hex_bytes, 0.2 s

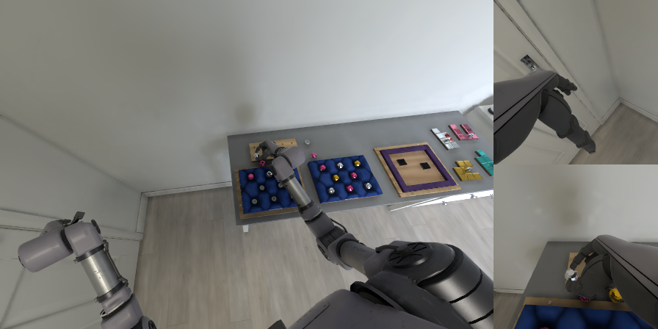R 55 717 416, -59 81 -1, 9 8 99, 12, tips 15 28 124, 22 65 125, 5 44 67, -12 41 59, -27 38 54. L -581 633 69, -5 99 14, 97 9 -24, 96, tips 15 12 123, 26 -105 124, 5 -106 125, -16 -106 122, -40 -102 103. Base. Camera 802, 0 89 45, 100 0 0

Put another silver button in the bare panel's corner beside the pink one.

8016247CC9077D46B1FFF800800800800800800800800800800800800800800800800800800800800800000800800800800800800800800800800800800800800800800800800
